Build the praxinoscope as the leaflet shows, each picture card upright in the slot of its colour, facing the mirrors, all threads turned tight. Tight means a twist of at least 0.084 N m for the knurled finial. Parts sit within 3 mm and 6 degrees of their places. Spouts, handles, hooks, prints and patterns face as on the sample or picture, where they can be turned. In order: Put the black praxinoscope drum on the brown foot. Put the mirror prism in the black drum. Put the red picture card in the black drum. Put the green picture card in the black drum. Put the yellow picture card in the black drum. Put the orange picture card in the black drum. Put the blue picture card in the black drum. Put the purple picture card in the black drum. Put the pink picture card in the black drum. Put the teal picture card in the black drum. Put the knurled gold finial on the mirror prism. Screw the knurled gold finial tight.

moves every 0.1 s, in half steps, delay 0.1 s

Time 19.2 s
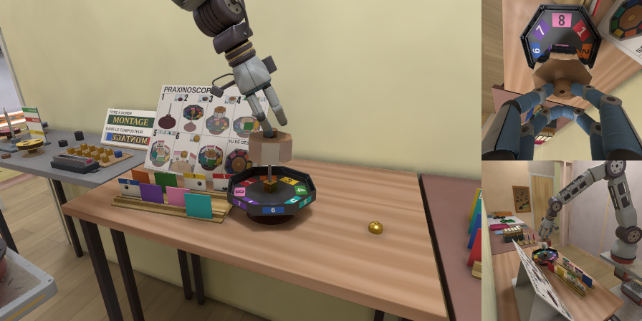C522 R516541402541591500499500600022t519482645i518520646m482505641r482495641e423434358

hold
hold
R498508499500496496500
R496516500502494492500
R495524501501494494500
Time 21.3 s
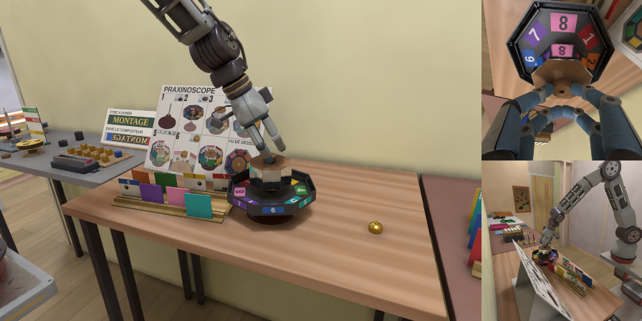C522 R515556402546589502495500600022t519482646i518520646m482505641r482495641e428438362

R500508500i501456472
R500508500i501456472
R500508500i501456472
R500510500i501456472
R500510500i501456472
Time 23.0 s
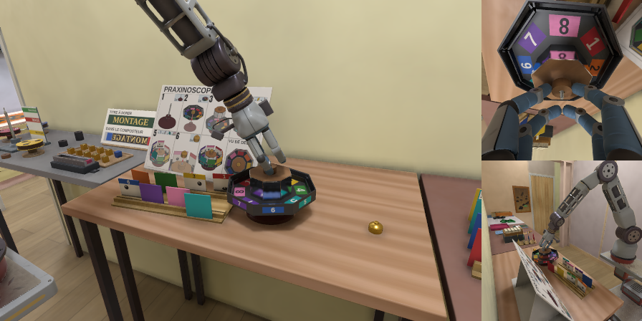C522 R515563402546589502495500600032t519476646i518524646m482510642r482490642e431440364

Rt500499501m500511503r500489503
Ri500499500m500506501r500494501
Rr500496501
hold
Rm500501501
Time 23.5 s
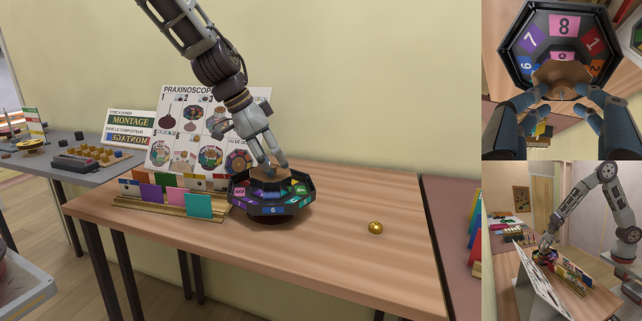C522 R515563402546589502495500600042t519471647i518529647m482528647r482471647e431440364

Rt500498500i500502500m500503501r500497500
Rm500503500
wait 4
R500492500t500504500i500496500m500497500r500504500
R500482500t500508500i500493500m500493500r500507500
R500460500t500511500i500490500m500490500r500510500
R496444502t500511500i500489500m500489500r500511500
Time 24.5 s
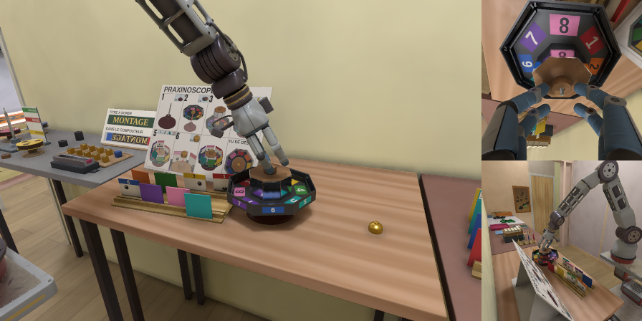C522 R516559402546589502495500600031t519477647i518524647m482524647r482476647e429438362

R486448508500504500500t500506500i500494500m500495500r500505500
R472466520501508503500t500504500i500494500m500495500r500505500
R445496537500514504500t500504499i500496499m500496499r500504499
R420524552500520504500t500509497i500488496m500488496r500512496
R405552562500524504500t499500500i500499500m500498500r500502500
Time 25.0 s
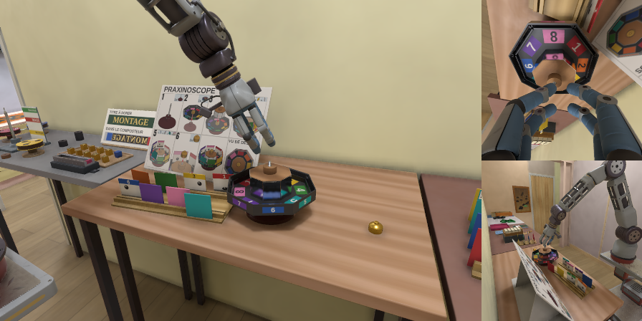C522 R505554409544590498505500600009t519488646i518513646m482514645r482486645e422436364

R401564564501526505500
R410566560501522505500t500496501r500496502
R424562548500518504500
R451544531501512503500
R475524515
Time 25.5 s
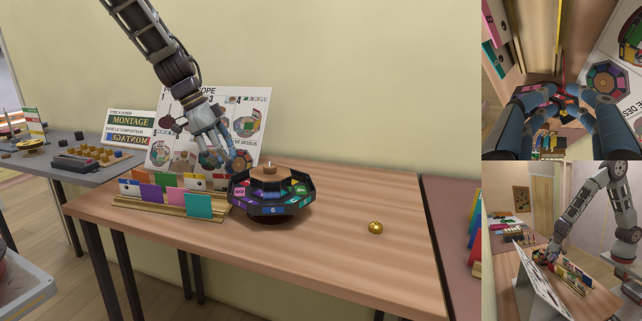C522 R484569422540591490523500597013t519485646i518514647m482514646r482486647e419441378

R491508504500502500500
hold
hold
R502500501
hold
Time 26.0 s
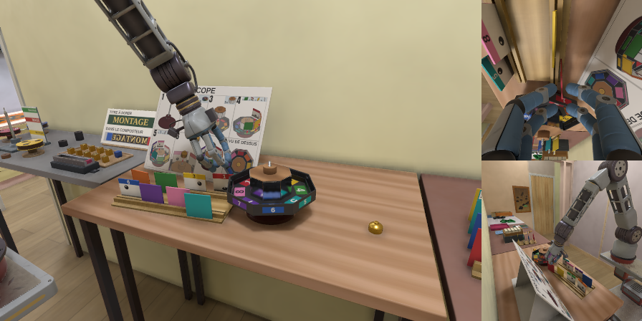C522 R483570422540591490524500597013t519485646i518514647m482514646r482485647e419441379

hold
hold
R501512498502500501500
R503526499501502503500
R503540499
R502544501t500501500i500498500m500499500r500502500
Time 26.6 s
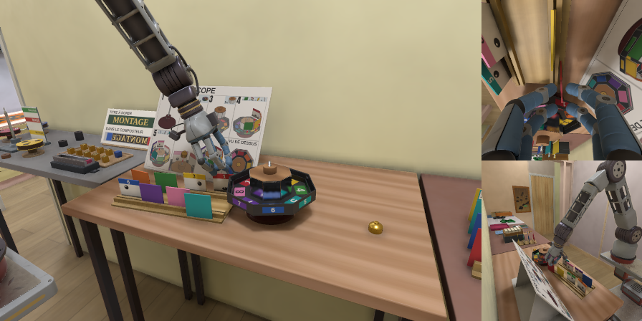C522 R483574422539592490524500597013t519485646i518514647m482514646r482485647e422444382

R500536500t500505500i500495500m500496500r500505500
R500522500
R500508500t500505500i500495500m500496500r500505500
Rt500505500i500495500m500496500r500505500
Rt500504500i500495500m500496500r500505500
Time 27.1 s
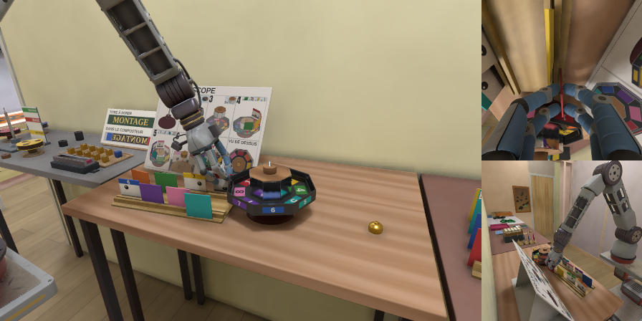C522 R483580422539592490524500597001t519492647i518509647m482510646r482491647e424446384

Rt500499500i500499500m500495500r500505500
Rt500503498i500494497m500496498r500505498
Rt500509496i500487494m500489495r500512494
R500500500t500514493i500481490m500482490r500518489
R500488500t500514493i500481490m500481490r500519489
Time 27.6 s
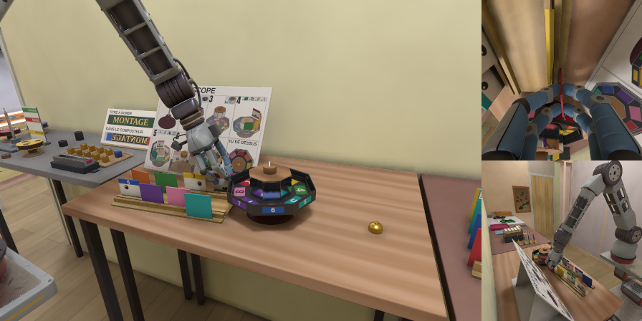C522 R483580422539592490524500597000t519493646i518507647m482508646r482494647e424446384

R500472500r500518490
R500444500i500481490
R501420498500498500500
R504406498499490502500
R510406495500480504500
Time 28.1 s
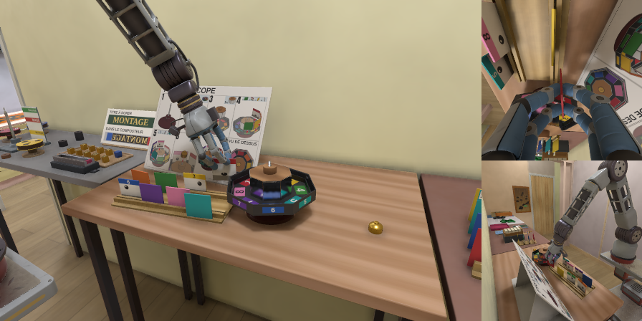C522 R483564422539592491522500598000t519493646i518507646m482508646r482494646e418439376

R520416491500460504500
R526426488501442505500
R529452487500436504500
R529478487502436501500
R528496489500438500500
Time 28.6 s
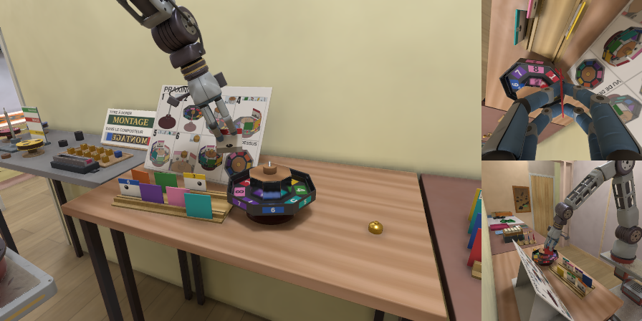C522 R489549420535593509475500597000t519493646i518507646m482508646r482494646e414432362

R526500488502442497500
R525506489501444494500
R523508488502450492500
R517508491501464494500
R509504496502480497500
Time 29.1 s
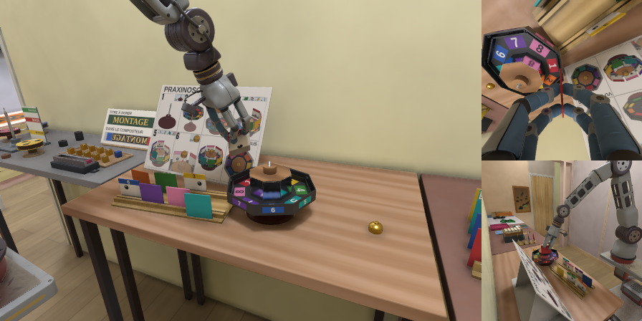C522 R495550418531592525438500578000t519493646i518507646m482508646r482494646e417432358

R503502499501490498500
hold
hold
hold
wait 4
R500514500500500504500
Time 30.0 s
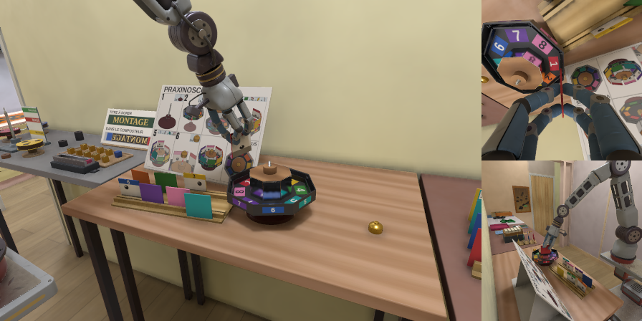C522 R495550418530591528433500574000t519493646i518507646m482508646r482494646e418432357

R502530501499500506500
R502544501499500506500
R500546500
R500546500
R500540500
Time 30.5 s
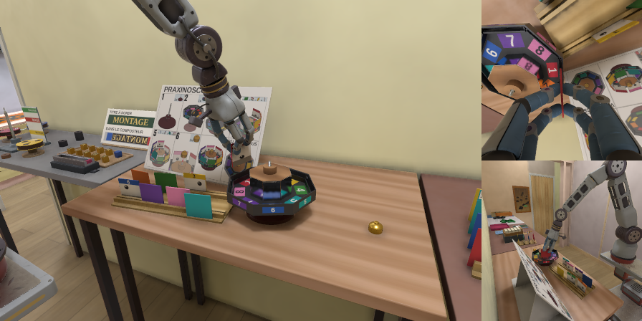C522 R495558418527592527433498574000t519493646i518507646m482508646r482494646e423435361

R499534502
R499528502t500509496i500485493m500486493r500513494
R499522502498500499500t500503499i500495498m500495498r500505498
R500518500498500496500t500499500i500501500m500501500r500499500
R500512500
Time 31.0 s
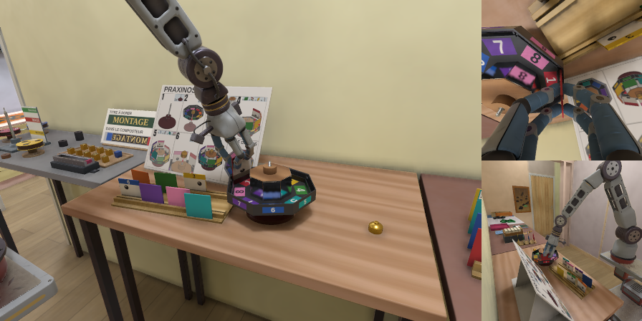C522 R495566418527592527433498574000t519493646i518507646m482508646r482494646e427438364

hold
R500502500t500499500i500501500m500501500r500500499
Rt500497500i500503500m500503500r500497500
Rt500494500i500507500m500506500r500493500
Ri500505500r500493500
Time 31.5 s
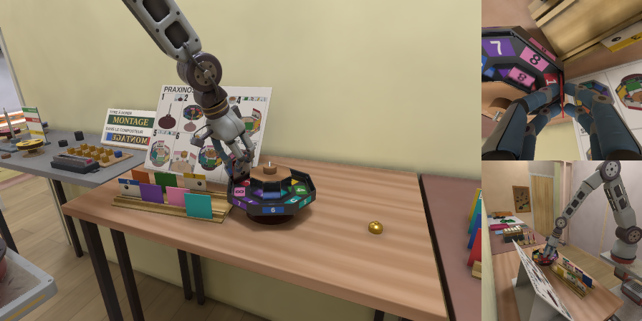C522 R495568418528592526433500574005t519490646i518511647m482511646r482491646e428439365

Rm500503500
hold
hold
R500492500
R498478499
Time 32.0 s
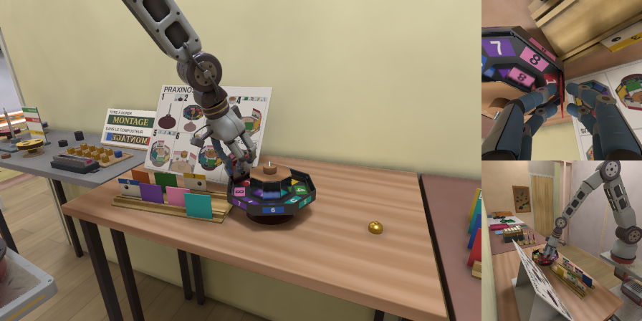C522 R495568418528592526433500574013t519485646i518515647m482515646r482485646e427438365

R498456499
R497440501498498499500
R486448503491486495500
R470466508485470491500
R448486513472448485500
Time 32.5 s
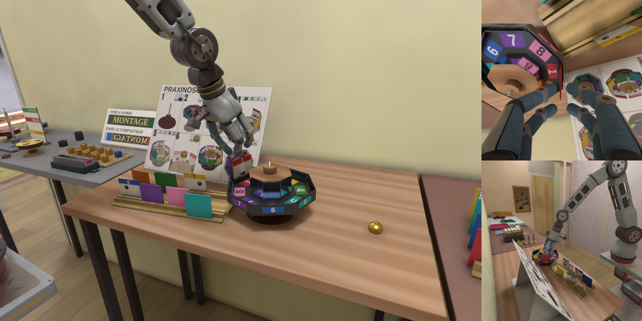C522 R493557418529593525428504569013t519485646i518515647m482515646r482485646e421435361

R432494515463430480500
R421500518456420480500
R417500518455418482500
R416502519453416486500
R416500519452414487500
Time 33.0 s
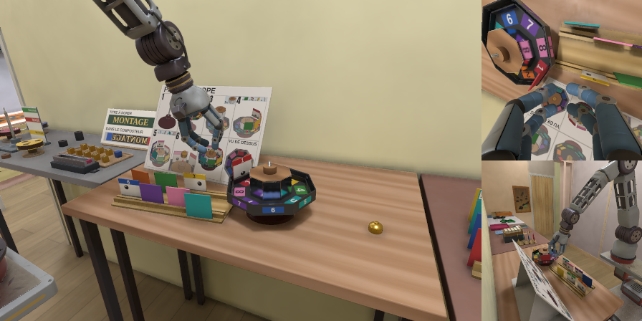C522 R475556422532594511405532505013t519485646i518515647m482515646r482485646e411431363

R416502519452414490500
R417506518451416492500
R417520518451416496500
R417538518449418500500
R425554516454426503500
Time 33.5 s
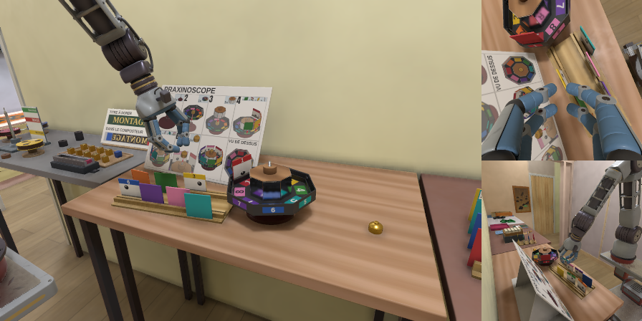C522 R451559426537593494442518421013t519485646i518515647m482515646r482485646e401432371

R438560514461438502500
R460548509475458503500
R478528505487478502500
R492512502496492502500
hold
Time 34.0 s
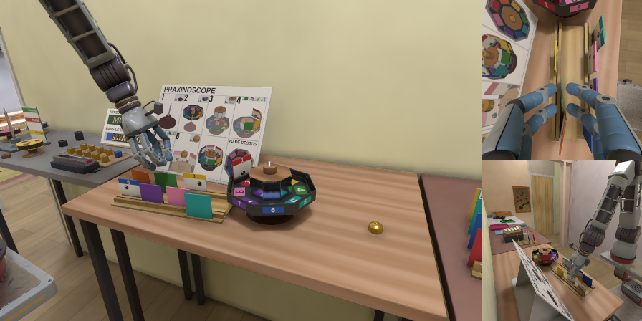C522 R442569428538592488472499404013t519485646i518515647m482515646r482485646e399437382

R501500498500500500500
hold
hold
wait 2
R502512501
R503526499
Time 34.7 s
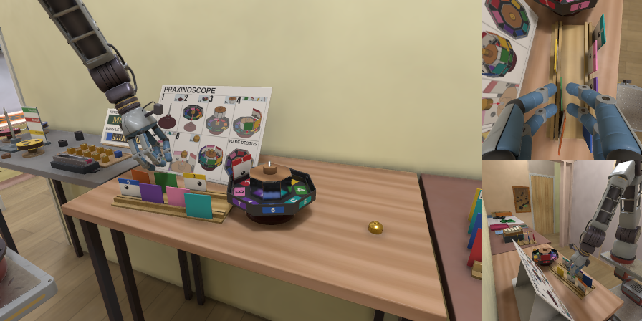C522 R442570428538592488472499404013t519485646i518515647m482515646r482485646e399437381

R503540499
R500542500t500501500i500498499m500499500r500501500
R500536500t500504500i500494499m500496500r500504500
R500522500t500504500i500495500
Rt500504500i500496500m500496500r500504500
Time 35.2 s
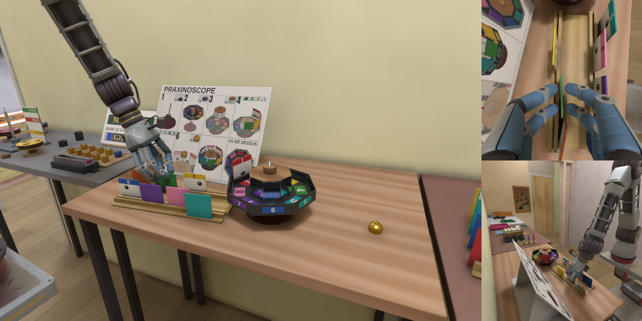C522 R442579428538592488472499404006t519488646i518511646m482512646r482487646e402441388

R500502500501500498500t500504500i500496500m500496500r500504500
Rt500504500i500495500m500496500r500504500
Rt500505500m500495500r500504500
Rt500499500i500501500m500495500r500504500
Rt500503499i500496498m500497499r500503499
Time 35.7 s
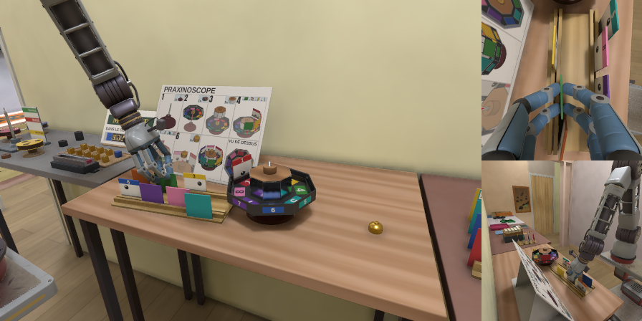C522 R442579428539591488472500404001t519492647i518508647m482508647r482492647e402441389

R500498500t500508496i500487494m500490495r500510495
R500490500t500513494i500481491m500484491r500516491
R500474500t500514493i500479489m500481490r500519490
R500446500i500480490r500518491
R502422501502502501500m500483491
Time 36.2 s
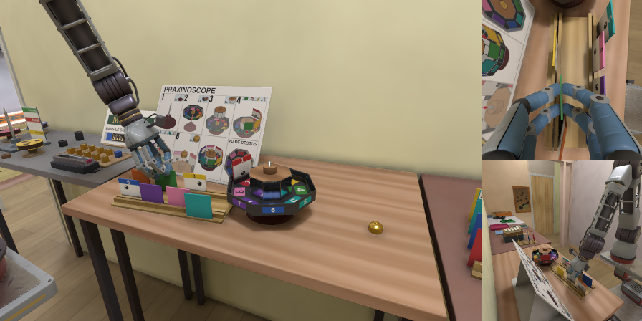C522 R442576428539591488472500404000t519493646i518506646m482507646r482493646e401440387

R508408498504508500500
R518406494510520499500
R533404487522540499500
R550406483532562501500
R563424480538576502500
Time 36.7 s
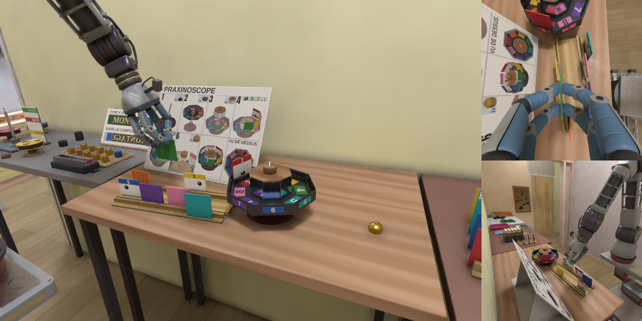C522 R448549426536593492447514416000t519493646i518506646m482507646r482493646e397429365

R569446478541584501500
R570472477542588504500
R570488477541590506500
R573498476540590508500
R571500475539588509500
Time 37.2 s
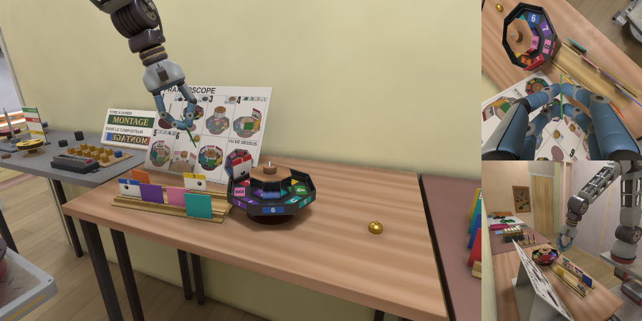C522 R466542421529596501405529488000t519493646i518506646m482507646r482493646e402428357

R570500477538588511500
R570500477537590513500
R570500477534590513500
R570500477532590517500
R572500478533590520500
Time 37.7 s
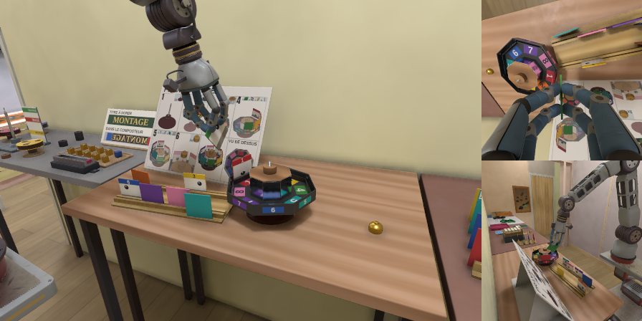C522 R484542415522597511427509567000t519493646i518506646m482507646r482493646e410429356

R573500476532590521500
R570502477530590523500
R570500477528590524500
R570500477526590527500
R570500477526590530500
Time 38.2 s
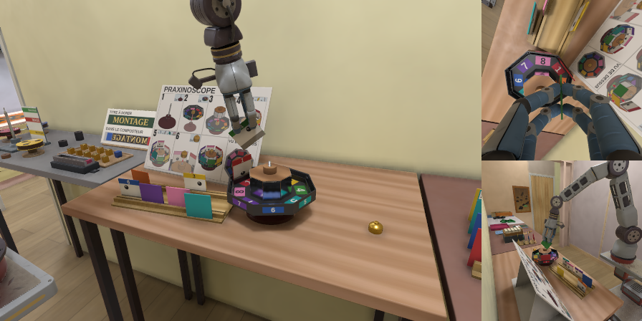C522 R503542409515596522501478598000t519493646i518506646m482507646r482493646e423433355

R570500477525588532500
R570500477523588532500
R570502477522588534500
R571502475521590536500
R571506475518588539500
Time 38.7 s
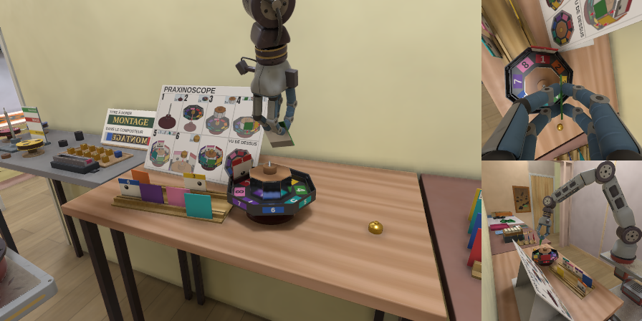C522 R519542404508595531570472565000t519493646i518506646m482507646r482493646e434439354

R569516478517586541500
R562530479515578537500
R553540483511566532500
R535534488506544520500
R518522494504522512500
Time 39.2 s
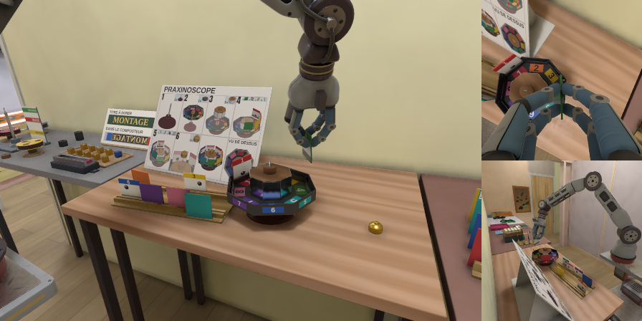C522 R535549399502592540600497502000t519493646i518506646m482507646r482493646e450449352

R507508497502508504500
hold
R499500502
hold
hold
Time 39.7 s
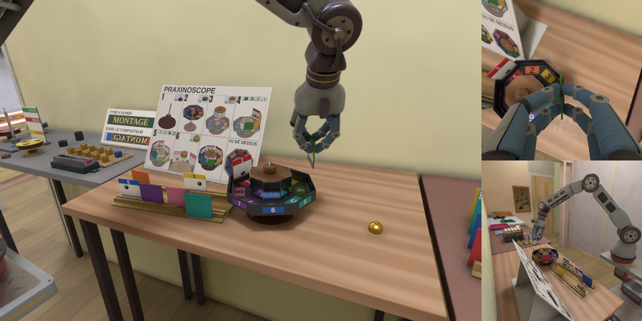C522 R536551399502591541600500496000t519493646i518506646m482507646r482493646e453452351

R500498500
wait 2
R500510500
R501524503
R501538503
R502546501
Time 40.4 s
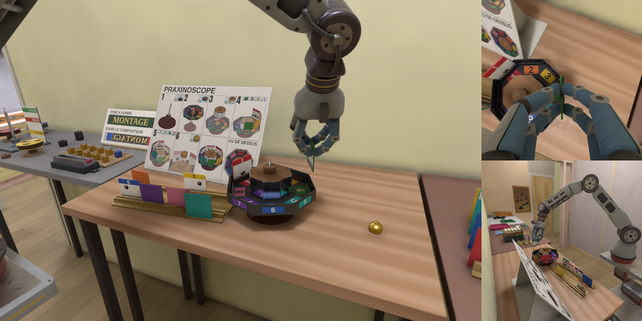C522 R536555399502591541600500496000t519493646i518506646m482507646r482493646e454453352

R500548500
R500542500
R502532501501500503500
R503528499t500511495i500486494m500487494r500513494
R503522499501500503500t500504498i500495498m500495498r500505498
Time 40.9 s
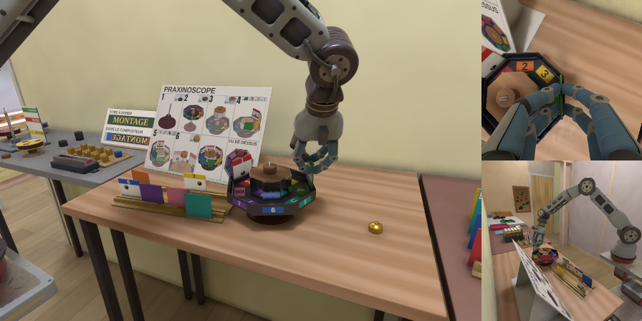C522 R536564399500591541600501496000t519493646i518506646m482507646r482493646e458457353

R500518500501500503500t500499500i500500499m500501500r500499500
R500514500i500501500
Rt500499500
R500502500i500501500m500501500r500499500
Rt500497500i500502500m500503500r500497500
R500500500t500494500i500506500m500506500r500494500
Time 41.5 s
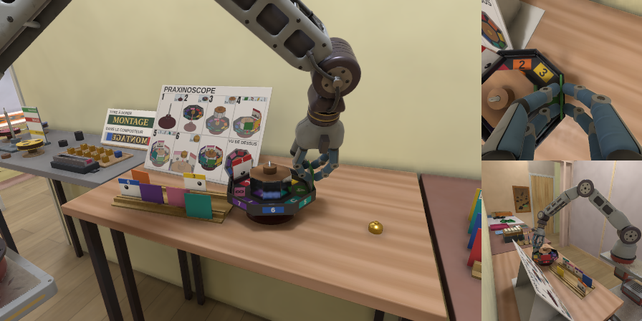C522 R536568399499591541600503496002t519490647i518509647m482509646r482491646e460459353

Rt500495500
Rr500497500
R500498500i500502500
R500488500
R500474500
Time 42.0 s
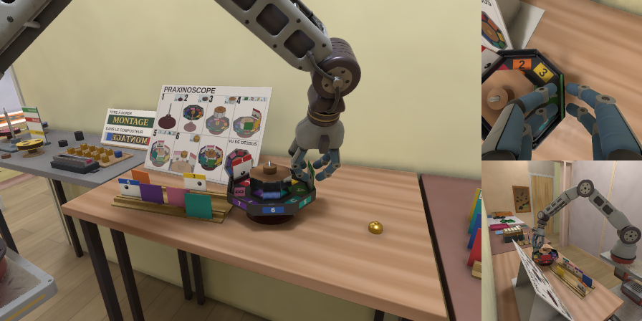C522 R536567399499591541600503496013t519485647i518514647m482514646r482486646e460459353

R497446501498500499500
R488428504498496496500
R463434515491484488500
R433458525485472479500
R403480537475460471500
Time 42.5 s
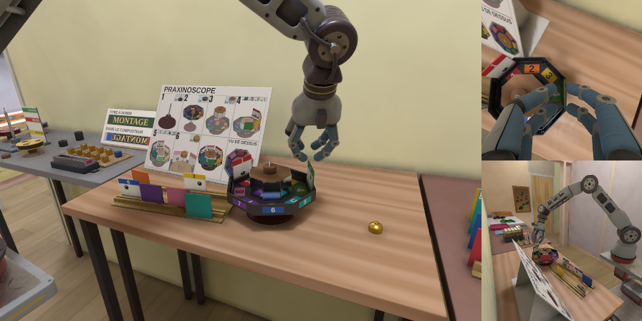C522 R531554401502593537600497503014t519485647i518515647m482515646r482486646e449449354

R384492542468450467500
R372498549465444465500
R371500548463442468500
R368506549461442472500
R370514550459444475500
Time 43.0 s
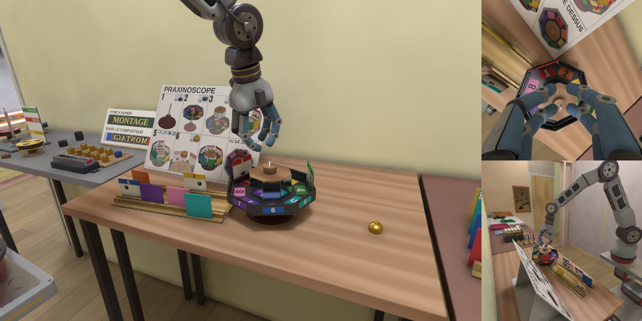C522 R504552411516597517586478547014t519485647i518515647m482515646r482486646e428437360

R370532550457444479500
R373554548455444482500
R384568542455450485500
R403566537462458489500
R435550526474472493500
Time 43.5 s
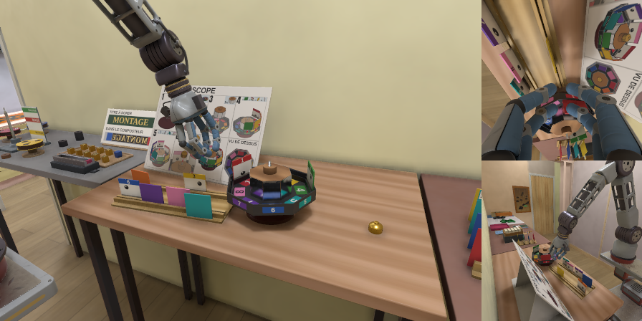C522 R469564423535593490544494589014t519485647i518515647m482515646r482486646e411437377

R465530512486484496500
R486512503
hold
R502500501
hold
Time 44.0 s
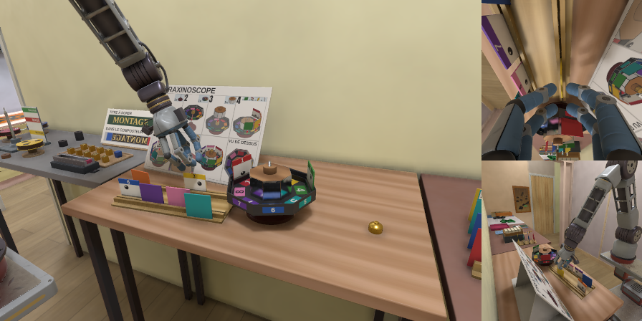C522 R462569425538591485535501594014t519485647i518515647m482515646r482486646e410439382

hold
hold
R500514500
R500528500
R500542500
R500544500t500502500i500498500m500499500r500501500
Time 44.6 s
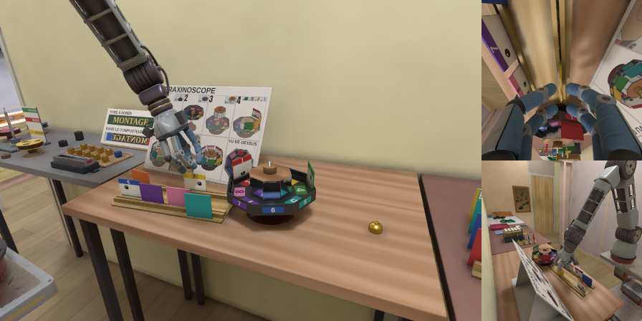C522 R463573425538591485535501594014t519485647i518515647m482515646r482486646e411441385

R500536500t500505500i500495500m500495500r500504500
R501522498t500505500i500495500
Rt500505500i500495500m500495500r500504500
Rt500505500i500494500m500495500r500504500
Rt500505500i500494500m500495500r500504500
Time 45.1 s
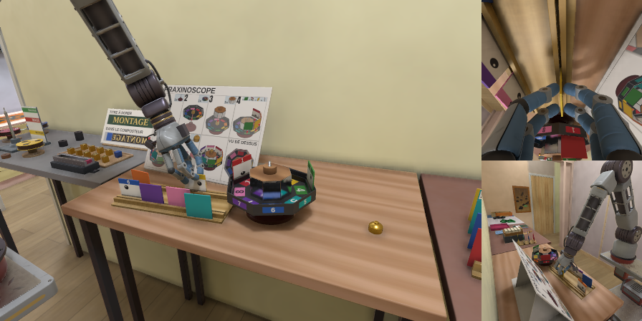C522 R463579425538591485535501594002t519491647i518509647m482510647r482490646e413444388

Rt500501500i500498500m500495500r500504501
Rt500503499i500497499m500498499r500501500
Rt500508496i500490495m500491495r500507496
R500500500t500513494i500483491m500484492r500515492
R500490500t500516492i500478488m500480489r500519490
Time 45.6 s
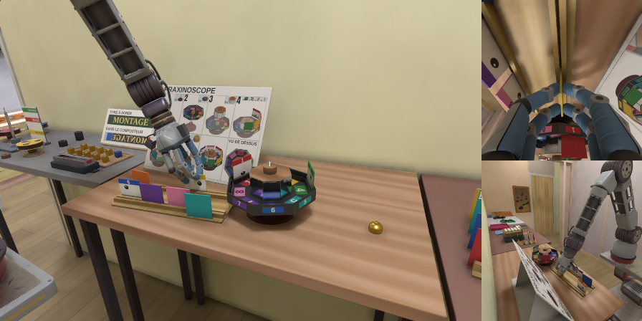C522 R463579425538591485535501594000t519493647i518507647m482507646r482493646e413444388

R500476500i500479489
R500448500m500481490
R502424501
R510408499500502500500
R527408498500506500500
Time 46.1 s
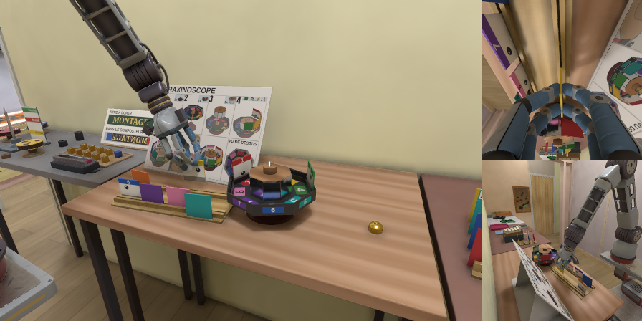C522 R463565425538591485535501594000t519493647i518507647m482506646r482493646e409437379

R560408494499512502500
R590414494501518503500
R613434491502524501500
R626458489500526500500
R633482489498526499500
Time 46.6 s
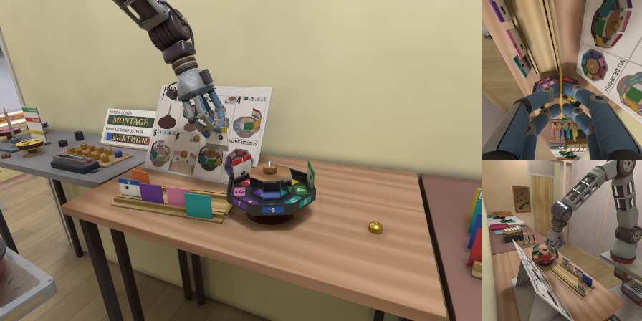C522 R487546423534592480550501586000t519493647i518507647m482506646r482493646e416437374

R633494489498528499500
R630504490498528499500
R628512489499526497500
R616520490499522497500
R597524491499518497500
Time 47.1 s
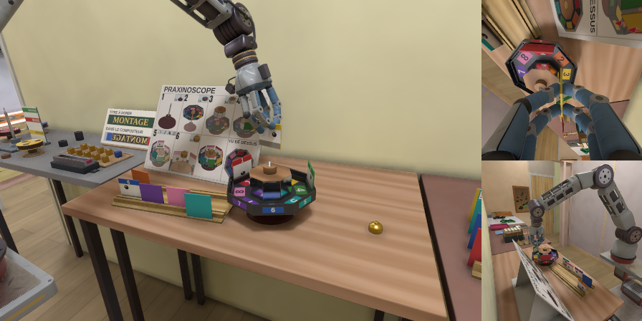C522 R520547420528592471569502572000t519493647i518507647m482506646r482493646e437452381

R561520495499512497500
R533512496499506497500
R512506500499502497500
hold
hold
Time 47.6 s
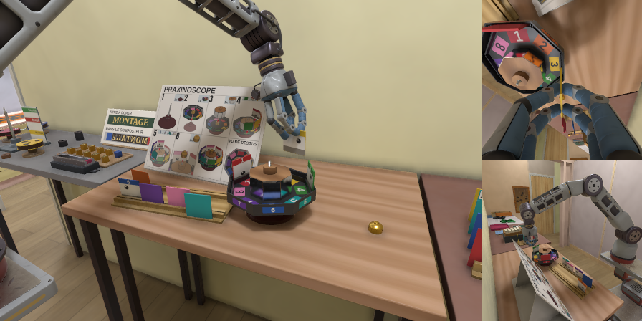C522 R529550419527591469574501568000t519493647i518507647m482506646r482493646e444458383

hold
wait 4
R502510501502500501500
R503524499
R503538499501498503500
R501546498
